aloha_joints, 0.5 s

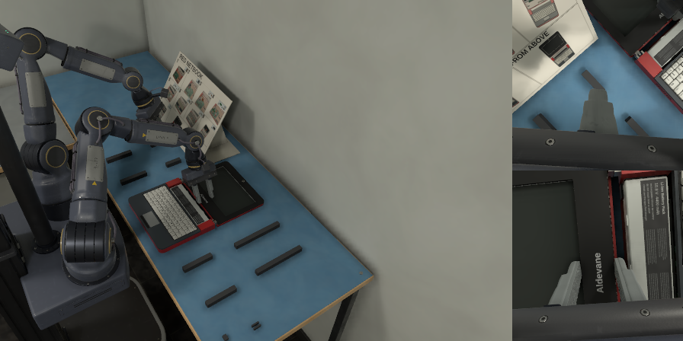R joints -65 82 -71 86 38 64 88, 486 -63 24, 0 -34 -94, -100 -1 0, 39. L joints 27 14 32 111 -15 42 -37, 457 186 157, 27 -30 -91, -73 -68 1, 0. Torso joints 481. Base. Camera -8 -1016 1160, 44 58 -68, 83 -56 5
[0.464, 0.252, 0.551, 1.932, -0.265, 0.733, -0.643, 0.00, -1.130, 1.436, -1.237, 1.504, 0.660, 1.116, 1.534, 0.36, 0.481, 0.000, 0.000, 0.000]

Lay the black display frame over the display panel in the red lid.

[0.405, 0.274, 0.524, 1.928, -0.321, 0.708, -0.533, 0.00, -1.135, 1.424, -1.244, 1.505, 0.651, 1.126, 1.532, 0.41, 0.481, 0.000, 0.000, 0.000]
